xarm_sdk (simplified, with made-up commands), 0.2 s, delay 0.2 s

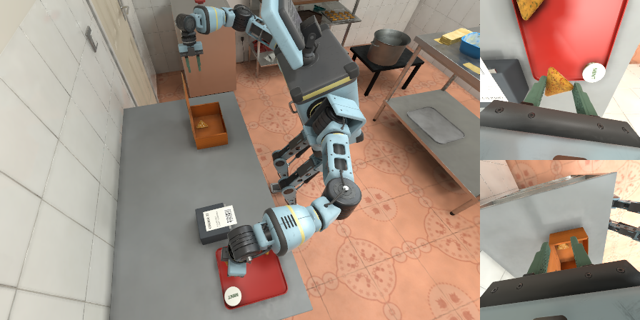R 577 -256 221, -3 21 -98, -99 -12 0, 40. L 482 664 98, 17 -1 -99, 14 99 1, 50. Base. Camera 476 850 911, -7 -59 -81, -99 12 -1
right.set_servo_cartesian([577.2, -256.3, 220.7, 179.8, 12.3, -83.1])
right.set_gripper_position(310)
left.set_servo_cartesian([482.5, 664.4, 97.9, 179.4, 9.8, 172.0])
left.set_gripper_position(387)
base.move(0.0, 0.0, 0.0)

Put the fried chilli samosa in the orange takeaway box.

right.set_servo_cartesian([577.2, -256.3, 220.3, 179.8, 12.2, -83.1])
left.set_servo_cartesian([488.0, 566.6, 122.3, 179.0, 10.2, 173.8])
left.set_gripper_position(377)
